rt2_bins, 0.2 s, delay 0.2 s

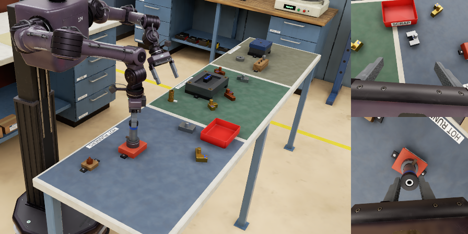R 471 -113 142, 0 0 -100, -48 88 0, 38. L 478 234 200, 57 -24 -79, -40 -92 0, 110. Base. Camera 1049 -1357 964, -27 83 -50, 93 35 8

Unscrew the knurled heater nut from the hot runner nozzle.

0 128 128 128 128 129 168 191 128 128 128 128 128 128 0 128 128 128
